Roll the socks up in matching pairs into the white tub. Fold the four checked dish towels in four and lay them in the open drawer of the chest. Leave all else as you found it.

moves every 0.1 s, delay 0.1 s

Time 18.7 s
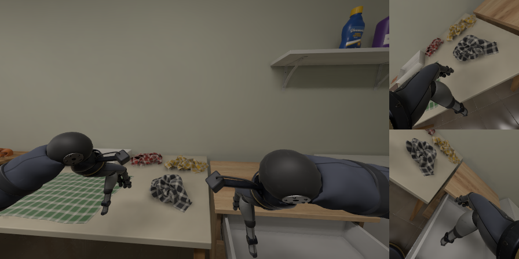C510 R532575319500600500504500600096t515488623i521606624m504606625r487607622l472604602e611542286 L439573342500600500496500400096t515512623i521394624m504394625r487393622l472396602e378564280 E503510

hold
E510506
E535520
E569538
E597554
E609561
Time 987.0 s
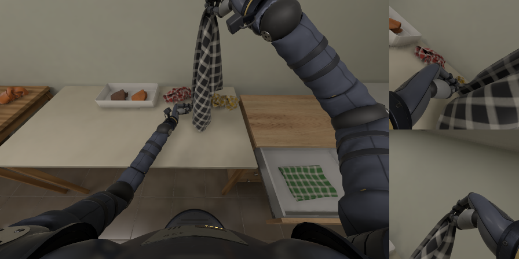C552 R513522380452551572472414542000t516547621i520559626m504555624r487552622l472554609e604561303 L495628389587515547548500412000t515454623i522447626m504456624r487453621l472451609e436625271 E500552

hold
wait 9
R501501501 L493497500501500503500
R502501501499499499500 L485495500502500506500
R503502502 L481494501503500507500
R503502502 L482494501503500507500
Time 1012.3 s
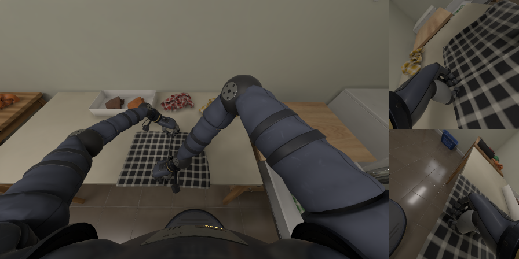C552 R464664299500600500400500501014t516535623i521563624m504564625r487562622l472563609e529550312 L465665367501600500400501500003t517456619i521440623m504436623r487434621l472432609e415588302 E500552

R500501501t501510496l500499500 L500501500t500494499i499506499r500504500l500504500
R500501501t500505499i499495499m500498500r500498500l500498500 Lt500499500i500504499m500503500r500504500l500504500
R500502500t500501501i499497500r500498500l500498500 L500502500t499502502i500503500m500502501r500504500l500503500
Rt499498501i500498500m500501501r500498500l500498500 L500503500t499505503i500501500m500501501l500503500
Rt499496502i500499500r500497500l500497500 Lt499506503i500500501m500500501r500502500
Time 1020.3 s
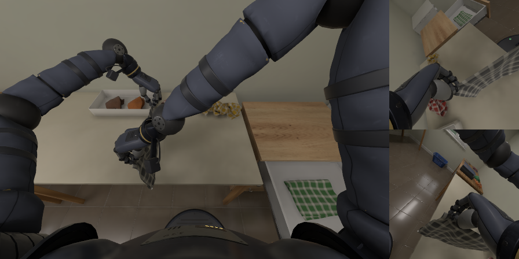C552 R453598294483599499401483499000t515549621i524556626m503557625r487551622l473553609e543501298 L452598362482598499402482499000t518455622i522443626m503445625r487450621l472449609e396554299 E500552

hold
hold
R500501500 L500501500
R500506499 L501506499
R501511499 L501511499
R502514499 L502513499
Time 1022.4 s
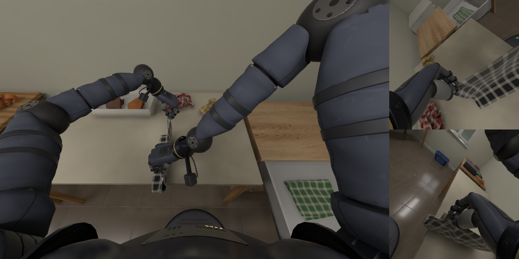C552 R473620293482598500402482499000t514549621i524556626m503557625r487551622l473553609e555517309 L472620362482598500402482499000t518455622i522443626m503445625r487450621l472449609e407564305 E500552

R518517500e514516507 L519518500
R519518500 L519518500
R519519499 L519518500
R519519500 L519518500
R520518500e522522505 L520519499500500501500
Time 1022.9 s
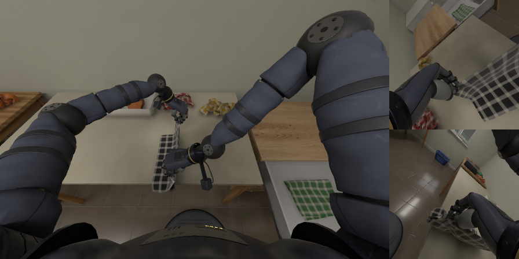C552 R482629293482598500402482499000t514549621i524556626m503557625r487551622l473553609e561524312 L481629362482598500402482499000t518455622i522443626m503445625r487450621l472449609e413568308 E500552

R520518500e524524504 L520518500
R521518500500500501500e523523502 L520517500
R520518500e522520501 L520518500501500500500
R519517500 L519517500
R518516500 L519516499
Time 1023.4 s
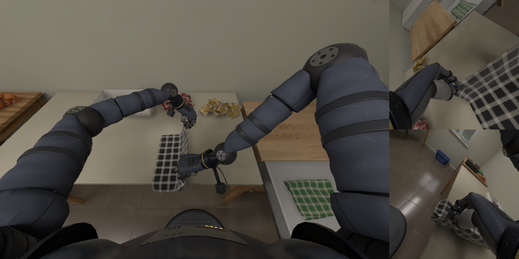C552 R492639293481598500402481499000t514549621i524556626m503557625r487551622l473553609e573536314 L492639362481598500402481499000t518455622i522443626m503445625r487450621l472449609e422573310 E500552

R519516500 L518516499500500501500
R519516500500500501500e527520495 L518515500
R518514500e529523492 L518514500
R517514500 L518514500
R516513499 L517513500
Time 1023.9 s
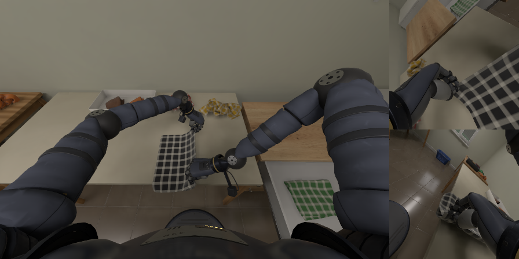C552 R503648293480598500402480499000t514549621i524556626m503557625r487551622l473553609e587547312 L502648362480598500402480499000t518455622i522443626m503445625r487450621l472449609e433577311 E500552

R515512499 L515512500
R515511500 L514512499
R515511500500500501500 L514511499500500501500
R514510500 L515509500
R514510500 L514509500
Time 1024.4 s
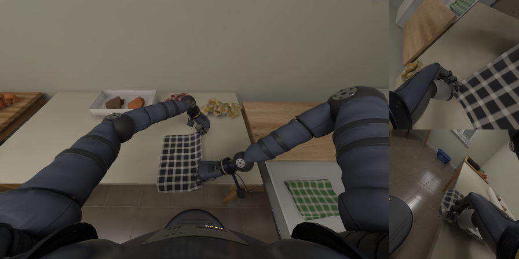C552 R511654293479598500402479499000t514549621i524556626m503557625r487551622l473553609e599555306 L510654362480598500402480499000t518455622i522443626m503445625r487450621l472449609e443581311 E500552

R513509500 L513509500501500500500
R511508500500500501500 L512508500501500501500
R510507500 L512507499
R512508500 L512507499
R511507500 L511507500
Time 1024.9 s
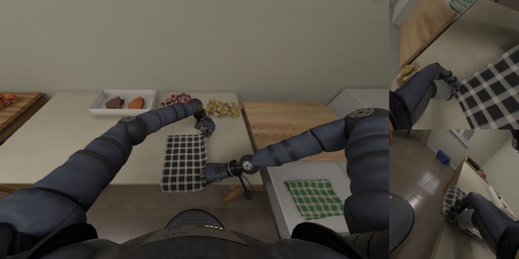C552 R518659293478598500402478499000t514549621i524556626m503557625r487551622l473553609e612565296 L518659362478598500402478499000t518455622i522443626m503445625r487450621l472449609e454583310 E500552

R510506500 L510507501
R506504500 L506504500
hold
hold
hold
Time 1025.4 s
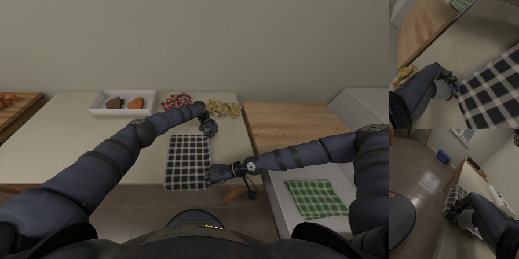C552 R522662293478598500402478499000t514549621i524556626m503557625r487551622l473553609e616569291 L521662362478598500402478499000t518455622i522443626m503445625r487450621l472449609e458584309 E500552

R500500500
hold
hold
Rt504517490i496486493m501493496r500504500l499503500 L500500500t501479488i498515493m501505497r500496501l499496500
Rt502496500i497499498m501502499r500508500l498509500 Lt498500498i498502497m501496499r500488501l499492500
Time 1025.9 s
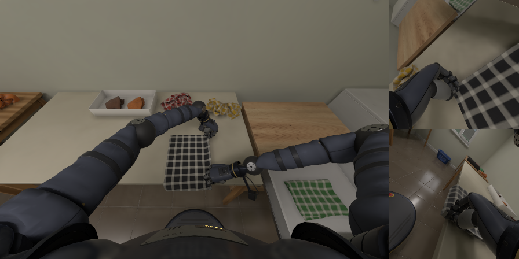C552 R522662293478598500402478499000t514549621i524556626m503557625r487551622l473553609e616569291 L521662362478598500402478499000t518455622i522443626m503445625r487450621l472449609e458584309 E500552

Rt501480503i498508500m501509500r500514500l499513500 Lt497515501i499492499m501489500r500484501l499487500
Rt501477504i498510500m500510500r500509500l500512500 Lt497518503i499491500m501489501r500488500l501487500
Rt501478503i498510500r500508500l501508500 Lt498519503i500490501m500491501r500493499
Rt500491501i499504500m500503500r500504500 Lt499508501i500496500m500497500l501495500
Rt500499500 Lt500501500i500499500
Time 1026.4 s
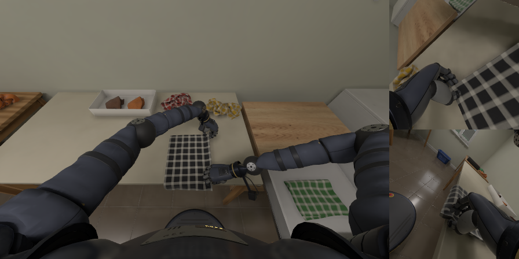C552 R522662293478598500402478499023t515528624i521566625m504566625r487564622l472567609e616569291 L521662362478598500402478499023t515472624i521434625m504434625r487435622l472433609e459584309 E500552

Rm500499500 Li500501500m500501500
hold
hold
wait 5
R505492500 L505493500
R509485500 L510486500
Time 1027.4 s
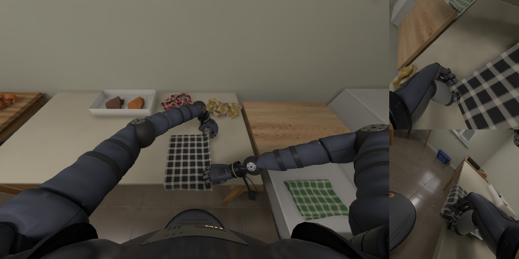C552 R522662293478598500402478499025t515527624i521567625m504566625r487567622l472569609e617568290 L521661362478598500402478499024t515473624i521434625m504434625r487433621l473432609e459583309 E500552

R510484499500501501500 L510483499500499500500
R508487498500502502500 L506484499500498499500
R506489498501505503500 L500485498500496497500
R504492499501508504500 L494486495500494494500
R503493497500509505500 L489486492501493493500
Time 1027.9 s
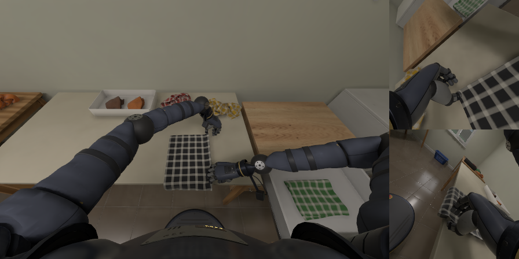C552 R526655293475597501403475502025t515527624i521567625m504566625r487567622l472569609e623565284 L525654361480598500402480496024t515473624i521434625m504434625r487433621l473432609e456580311 E500552

R503494495500510505500 L487486488501493493500
R503495494501510505500 L485487485500493492500
R502496494501511506500m500501500r500501500l500501500 L484489483500492492500l500499500
R501498494501511506500e511514474 L482493483501491492500
R501499493502510506500t500499500i500501500m500502500r500502500l500502500e510514474 L482497482502491491500t500502500i500498500m500498500r500498500l500498500
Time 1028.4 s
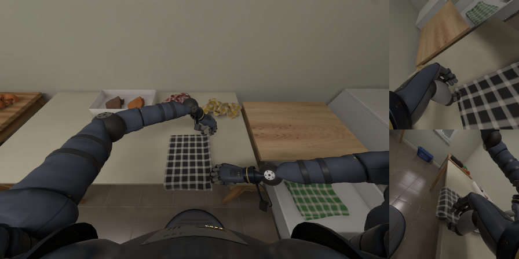C552 R528651291467594508408466520025t515527624i521567625m504566625r487567622l472569609e629567274 L518647355494600500402494482024t515473624i521434625m504434625r487433621l473431609e433579311 E500552

R501499493503510505500e507511479 L482500480503490491500
R500500494503509505500t500497500i500502500m500502500r500502500l500502500e504509485 L484500478505490491500t500503500i500497500m500497500r500497500l500498500e462535469
R500501494503508505500t500498500 L483499479506490491500e468565450
R499500494503508505500t500498500i500502500m500502500r500502500l500502500 L478501482506489492500r500498500l500498500e477570440
R499500493503509505500t500498500i500502500l500502500 L476501481506489492500t500502500i500499500m500499500l500498500e484561435
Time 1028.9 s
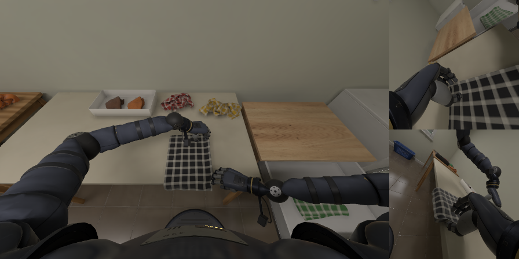C552 R528651288460590518417456534029t515525624i521569625m504569625r487569622l472571609e632573264 L510646344510599508407513465030t515475624i521431625m504431625r487430621l473429609e412594296 E500552

R500501493504510505500t500498500i500502500m500502500r500502500l500502500 L474502478507488491500i500498500m500499500r500499500l500498500e488552430
R500502492504510506500t500497500i500502500m500502500r500502500l500502500 L473502476508487490500t500502500i500498500m500498500r500498500l500498500e489542426
R499502492504510506500i500502500m500502500l500502500 L473502474508487490500e492532425
R498502492504510506500t500497500i500503500m500503500r500502500l500503500 L473503472507487490500t500503500i500497500m500497500r500497500l500497500e495524424
R498502492504511506500r500502500l500502500 L473503471507487490500t500502500i500498500m500498500r500499500l500498500e500518421
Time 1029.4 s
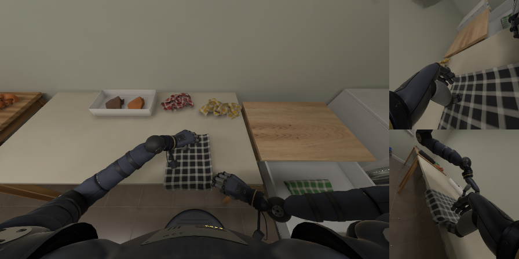C552 R527651285455584532429445545035t515522624i521571625m504572625r487572622l473574609e632579260 L497645333524594525422534448034t515478624i521429625m504429625r487428621l472426609e405619259 E500552

R498502492504511506500t500497500i500503500m500503500r500503500l500503500 L475503471508486490500t500503500i500497500m500497500r500497500l500497500e507513418
R498502492504511506500 L476503470508486490500i500499500r500498500e514506417
R498502492504511505500t500497500i500503500m500502500r500503500l500503500 L478503469508486490500t500503500i500497500m500497500r500497500l500497500e519499419
R498502492505511505500 L479504469508486489500i500499500m500499500r500499500l500499500e520491425
R497503493505511506500t500498500m500502500r500502500l500502500 L482505468508487490500t500503500i500497500m500498500r500498500l500498500e518485434
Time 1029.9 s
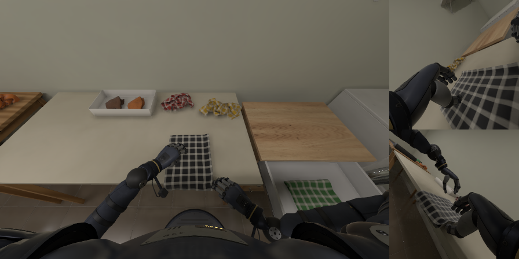C552 R526652281455576547446435553042t515518624i521575625m504575625r487576622l473578609e628588258 L484645317533583546445556438041t515481624i521425625m504425625r487425621l472423609e408623216 E500552

R496503493506511506500 L484505467509487492500e511479444
R495504493507511505500 L486507465510488493500e499475456
R495506492508511505500 L487509461510489494500l500499500e486472469
R493507492509512504500 L488512459510490496500e478474482
R492508492509512504500 L489514459510490496500e477479493
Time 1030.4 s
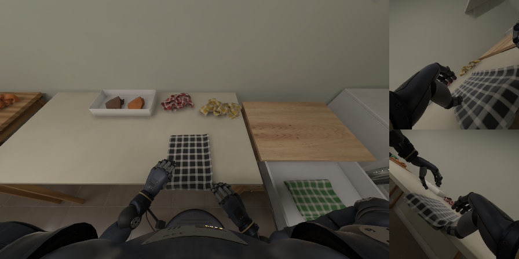C552 R524654278459564565465423554046t515517624i521577625m504577625r487577622l473580609e620602254 L476646299533567567469574441046t514484624i521423625m504423625r487423621l472421609e409611190 E500552

R493509493508511504500 L491515462510491496500e482487501
R494510494508510504500 L492516467509491497500e489495506
R495510495508510504500 L494517475508492497500e499503505
R495510496507510504500t500498500i500502500m500501500r500502500l500501500 L495516482508492497500t501502500i500499500m500498500r500498500l500498500e507509505
R497510498508508503500m500502500l500502500 L497516489509493497500e510513507
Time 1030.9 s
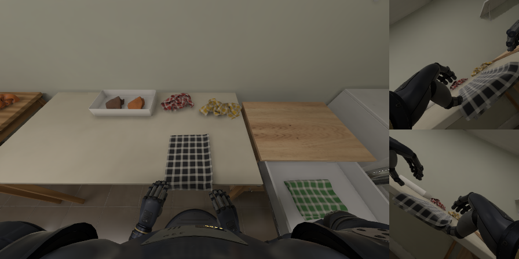C552 R521658275470548582483412545046t515517624i521577625m504577625r487577622l473580609e605619247 L470653280524550583485587453046t514484624i521422625m504423625r487423621l472420609e403607190 E500552

R499510499509505503500 L498515495510496497500e510517512
R499511501510504503500t500497500i500503500m500503500r500503500l500503500e485512487 L498515498510498497500t500503500i500497500m500497500r500497500l500497500e508518517
R499512503510503503500t500498500i500502500m500501500r500502500l500501500e485511483 L499516500510498498500t500501500i500498500m500499500r500498500l500499500e507518521
R500512503510502502500t500495500i500504500m500504500r500504500l500504500e485509484 L499516500510499498500t500504500i500495500m500496500r500496500l500496500e508518523
R500511504510502502500t501499500i500501500m500501500r500501500l500501500e484509487 L499516500510499498500t500501500i500499500m500499500r500499500l500499500e509518524
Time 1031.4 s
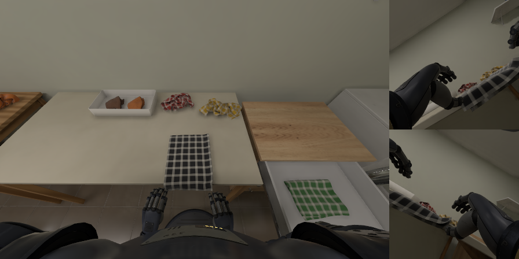C552 R521663275475532591492405531052t514514624i521580625m504580625r487581622l473583609e597624241 L469660278520533592492594468052t515487624i521420625m504420625r487419621l472417609e406614196 E500552

R501512505510502502500t501495500i500505500m500505500r500504500l500503500e482509487 L499516500510499498500t500505500i500495500m500495500r500495500l501497500e511517523
R501512505509502502500t500499500i500501500m500501500r500501500l500501500e481509488 L499516501509499498500t500501500i500499500m500499500r500499500l501500500e513517523
R501512505508502502500t500495500i500505500m500505500r500505500l500503500e479508489 L499516501508499498500t500505500i500495500m500495500r500495500l501498500e517516520
R501513506508502502500e477508491 L499516501508499498500e521515516
R501509505506501502500e482506494 L500511501506500499500
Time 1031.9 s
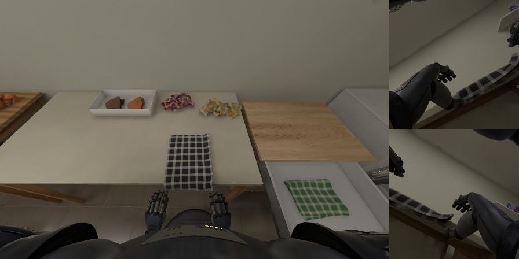C552 R521669278478512597497401512062t515509624i521585625m504585625r487586622l473588609e584630234 L468668278520513597497599487062t515491624i521415625m504415625r487414621l473413609e416625210 E500552

Rl500502500 L501505501l499497500
hold
R500500500
Rt500499500i500501500m500501500r500501500l500501500 Lt500501500i500499500m500499500r500499500l500499500
R499499502l500502499 L502501502
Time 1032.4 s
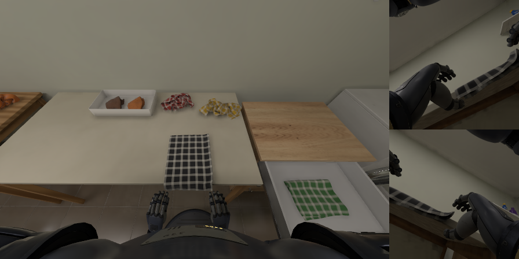C552 R521671279478509597499400508066t515506624i521587625m504587625r487588622l473589609e583631233 L469670279520509598498600491066t515493624i521413625m504413625r487412621l472412609e417626212 E500552

R497498505 L505502504t500501500m500499500l500498499
R496498507500499499500t500498500i500502500m500502500r500502500l500503499e501500498 L507503507500501499500t500502500i500498500m500498500r501498500l500497499
R495497509l500501500e501500496 L507503509t500502500m500498500
R495498510l500501500e500500497 L507502510t500502500r500498500e501504513
R495499512e498501500 L506501512500501500500
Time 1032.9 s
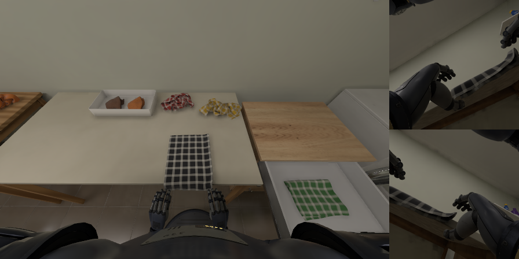C552 R520670282477509597498400509070t515505624i521589625m504589625r487590622l473592608e583631233 L471671281521509597498600491070t515495624i521411625m504411625r488410621l472408608e420628214 E500552

R495500514 L504500514
R496500516 L504500515500500500500
R497500515 L504500515
R497500513 L503500514
R498500512 L501500512
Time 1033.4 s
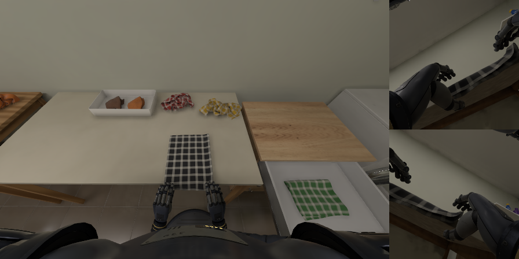C552 R517670289477509597498400509071t515504624i521590625m503590625r487590622l473592608e581631235 L474672289521509597498600491071t515496624i521410625m504410625r487409621l472407608e421629220 E500552

R499500511 L501500510
R499500507 L501499507
hold
hold
hold
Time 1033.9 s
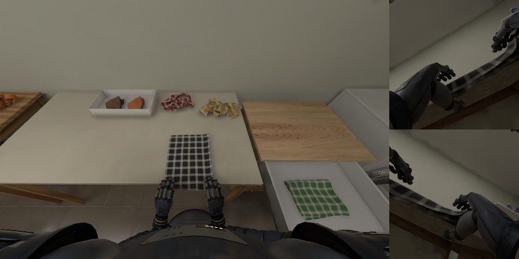C552 R517670294477509597498400509071t515504624i521590625m503590625r487590622l473592608e580631237 L474671294521509597498600491071t515496624i521410625m504410625r487409621l472407608e421630222 E500552

R500499500t500501500i500499500m501499500r501499500l500499500 L500499499t500499500i500501500m500501500r500501500l500502501
R500498500m501500500r501498500l500498501 L500497499m500501500r500503500l500503501
R500498500500499500500t500507500i500496500m500498500 L500496500t500493500i500504500m500502500
Rt500503500m500497500r500497500l500497501 L499496500t500497500m500503500r500503500l500502501
R500498500t500507500i500496500 L500496499t500492500i500505500r500502500l500502500
R500498499t501514499i500492500m500495500r500497500l500497500 L500497499t501484499i500510500m500506500r500507500l500507500
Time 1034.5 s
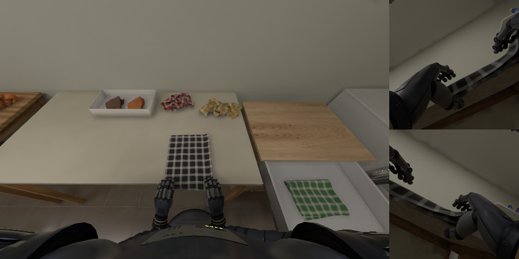C552 R516669294476509597498400509063t515508624i521586625m504587625r488587622l473589609e581631237 L474670293521509597498600491064t515492624i521414625m504413625r487413621l472410609e419629221 E500552

R500498499t500502500i500498500m500499500 L500497499t500498500i500502500m500501500r500505500l500505500
Rt500506500i500495500m500497500r500497500l499498500 Lt500493500i500506500m500504500r500508500l500506499
R500499499t499494500i500502500 L500498499t499507500i500497500m500501500r500499500l500497499
R501499499i500501500 Lr500498500l500497500
R501499498t500495500 L499499498i500497500
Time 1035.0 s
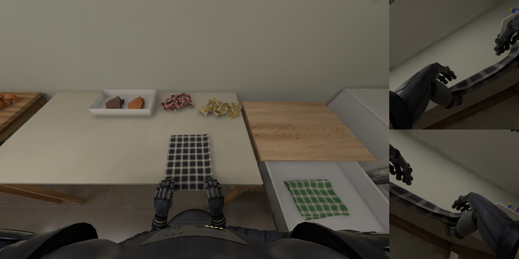C552 R517668293476509597498400509053t515514624i521581625m504584625r488584622l472586609e582631237 L474669293521509597498600491051t515484625i521421625m504417625r487420622l472418609e418629221 E500552

R501499497t500499500m500499500r500499500l500499500 L499499497t500501500m500501500r500499500l501500500
R501499496t500501500 L499499496l500501500
R501500496i500499500 L499499496t500498500r500503500l500503500
R501500496t500506500i500497500m500499500 L499500496t500499500i500501500r500501500l500501500
R501500496t500503500m500497500r500497500l500498500 L500500496r500503500l500503500
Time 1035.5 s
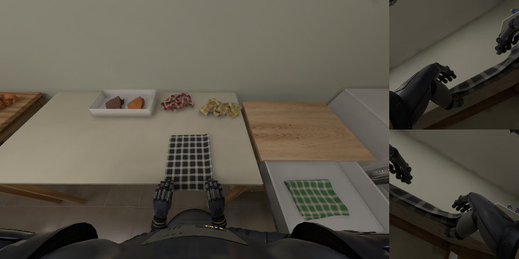C552 R517668292476509597498400509056t515511624i521582625m504582625r488583622l472584610e583631236 L474668291521509597498600491056t515488624i521418625m504418625r487418622l472417609e417628219 E500552

R501499497t501507500i500497500m500498500 L500499497t501493500i500504500m500502500r500505500l500505500
R500498497t500503500i500497500m500497500r500497500 L499498498t500497500m500504500r500503500l500502500
R500498498t500506500i500497500r500496500l500496500 L499498498t500496500i500505500m500505500r500503500l500502500
R500498498t501516497i500491499m500494499r500493500l500493500 L500498498t500490499i500506500r500504500l500504500
R501497499t500503500i500495500m500495500r500495500l500497500 L500497498t500498500i500503500m500503500r500503500l500502500
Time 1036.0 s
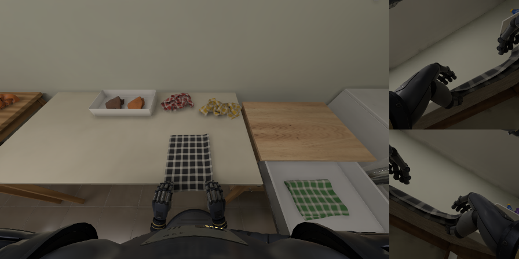C552 R517667290477509597498400509044t515519624i521577625m504579625r488578622l473580610e584630235 L473667290521509597498600491046t515484624i521423625m504422625r487423622l473421609e417628218 E500552

R501497499t500503500i500493500m500492500r500492500l500494500 L500496499t500493500i500507500m500509500r500507500l500507500
R500497498i500497501m500490501l500490500 L500497499t500499500i500502500m500501500r500505500l500505500
R500497498t500501501i500496500m500495500r500495500l500497500 L499498498t501487498i500507499m500503499r500505500l500505500
Rt500502501i500495500m500495500r500495500l500496500 Lt500497500i500505500m500506500r500505500l500504500
R501501499t500503501i500495500m500494500r500495500l500495500 L499500499t500498500m500505500r500505500l500505500
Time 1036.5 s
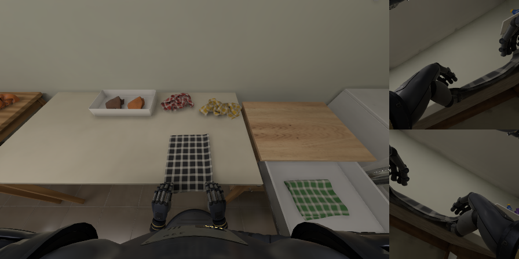C552 R518666289476509597498400509029t515524624i521569626m504568626r488569622l473570610e585630234 L473666289521509597498600491033t515475624i521429625m504427625r487430622l472428609e415627218 E500552

Rt500505500i500495500m500495500r500495500l500495500 Lt499500501i500503500m500504500r500505500l500505500
Rt500506500i500495500m500494500r500495500l500494499 Lt500498501i500504500m500505500r500505500l500505500
Rt500506500i500495500m500494500r500495500l500494499 Lt500497500i500505500r500505500l500506500
Rt500505500i500495500r500494500l500494500 Lt500496500m500505500r500505500l500506500
Rt500506500i500495500m500494500r500494500l500496500 Lt500495500i500505500m500505500r500505500l500506500
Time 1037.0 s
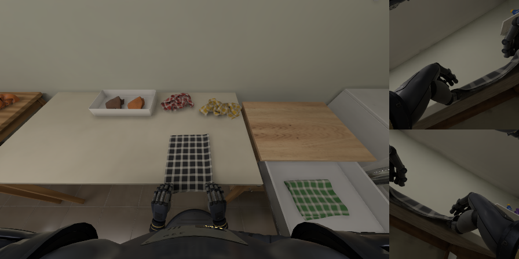C552 R518666289476509597498400509014t516531625i521561626m504559626r488561622l472563609e585630234 L473666289521509597498600491019t515471624i521437625m504436625r487438622l472437610e415627218 E500552

Rt499506500i500495500m500494500r500494500l500495500 Li500505500m500505500r500505500l500506500
Rt499506500i500494500m500494500r500494500l500495500 Lt500496500i500505500m500505500r500505500l500506500
Rt500506500i500494500m500494500r500494500l500495500 Lt500495500i500505500m500505500r500505500l500506500
Rt500506499i500494499m500494499r500494500l500495500 Lt500495500i500505500m500505500r500505500l501506500
Rt500509499i500493499m500494499r500494499l500495500 Lt500495500i500505500m500505500r500505500l501506500
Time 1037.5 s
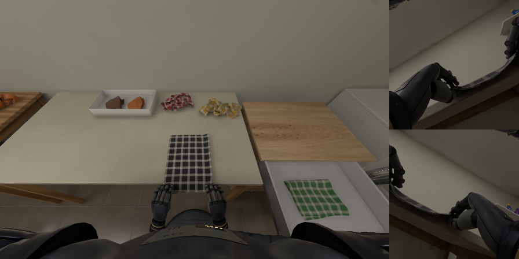C552 R518666289476509597498400509002t515537625i521554626m504553626r488552622l472556609e585630234 L473666289521509597498600491007t515465624i521443625m504443625r487445622l472445610e415627218 E500552

Rt501512496m500495497l500494500 Lt500495500i500506500m500506500r500506500
Rt503528489i498485494m501491495 Lt500494500i500506499m500506500
Rt505542478i497477489m501486492 Lt500493499i500507498m500506499
Rt506545475i497475488m501485492 Lt500487495i499508497m500505497
Lt502471488i498516494m501509495
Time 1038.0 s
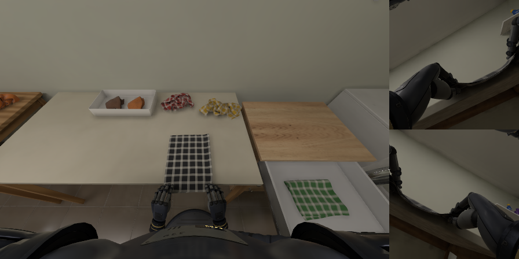C552 R518666289476509597498400509000t515538626i521552626m506553627r488547621l472549609e585630234 L473666289521509597498600491000t515463626i522447626m504448627r487452622l473451610e415627218 E500552

Lt505458478i497523489m501513493
Rt505544475 Lt505456475i496525487m501514492
hold
L500501500
hold
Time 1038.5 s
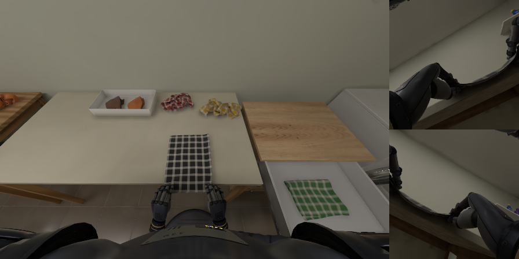C552 R518666289476509597498400509000t516539626i521552626m507553628r488547621l472549609e585630234 L473666289521509597498600491000t517460625i523448626m509448626r487453622l473451610e415627218 E500552

Lt504458476
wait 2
R500499500 L500499500
R501492502497500500500 L499493502498500501500
R501485505494500499500e519492502 L499485505495500501500
R501481507493500499500e523490503 L499480507493500502500
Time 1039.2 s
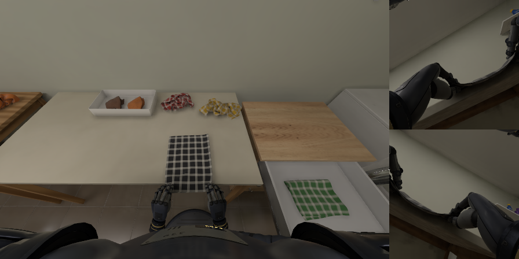C552 R518665289477511597498401510000t516539626i521552626m507553628r488547621l472549609e587629234 L473665289521510597498599490000t517460625i523447626m509448626r487453622l473451610e414626217 E500552

R502479509492500498500 L499478509491500502500
R502476512490500498500 L500477512490500502500
R502474515489500497500 L500475516489500503500
R503475518488500497500 L501475518488500503500
R503477520488500498500 L502476520488500503500e488489494
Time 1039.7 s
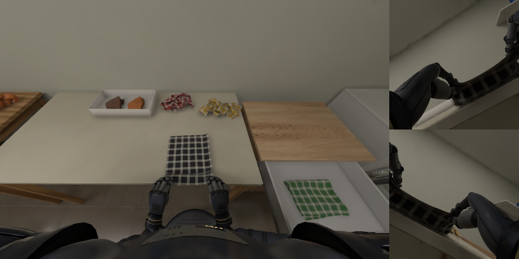C552 R519654295478528593493404527000t516539626i521552626m507553628r488547621l472549609e600623234 L473654295520528594494596473000t517460625i523447626m509448626r487453622l473451610e402619214 E500552

R502480521489500498500 L502479520489500502500e493493494
R502482521491500498500 L502483520490500502500
R502486518492499498500e510493509 L503486518492500502500
R502489515493499498500e508494509 L503489515494500501500
R501494509e503497505 L501494509496500501500
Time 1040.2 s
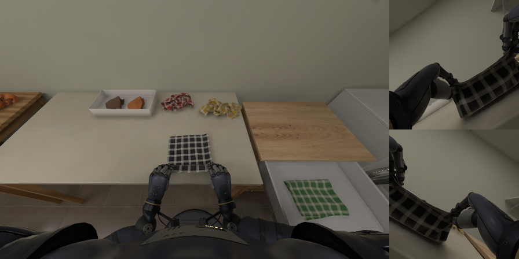C552 R520644306479547586489412546000t516539626i521552626m507553628r488547621l472549609e608618237 L474644305519547586490588454000t517460625i523447626m509448627r487453622l473451610e399616212 E500552

hold
hold
L500500500
hold
R500497500 L500497500
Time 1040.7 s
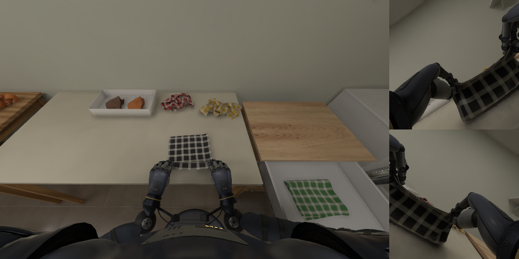C552 R520643308479550584488413548000t516539626i521552626m507553628r488547621l472549609e609617239 L474643307519550585489587451000t517460625i523447626m509448627r487453622l473451610e399616211 E500552

R500492500e500492500 L500492500e500492500
R500485500e499484500 L500486500e500484501
R500480500e499479500 L500480500e500479501
R500475500e501478500 L500475500e499478499
R500474500e501478500 L500473500e499478498
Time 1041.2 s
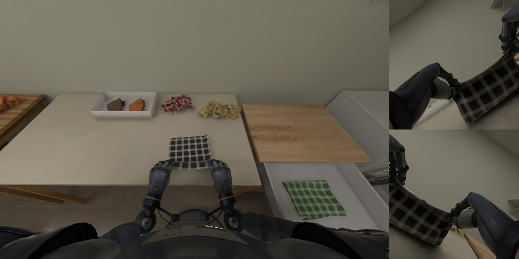C552 R520642308479550584488413548000t516539626i521552626m507553628r488547621l472549609e609617238 L474642308519550585489587451000t517460625i523447626m509448627r487453622l473451610e399616212 E500552

R500477500e500479500 L500477499e500479499
R500479500e500480500 L500480499e500479500
R500480500e500480500 L500480500e500480500
R500480500e500480500 L500479501e500480500
R500480500e500480500 L500479500e500480500
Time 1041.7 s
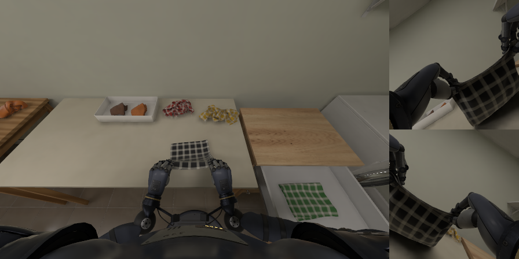C552 R520641308479550584488413548000t516539626i521552626m507553628r488547621l472549609e609616238 L474641307518550585489587451000t517460625i523447626m509448627r487453622l473451610e399615211 E500552

R500480500e500480500 L500480500e500480500
R500480500e500480500 L500481500e500480500
R500480500e500480500 L500481500e500480500
R500480500e500480500 L500480500e500480500
R500480499e500480500 L500480500e500480500
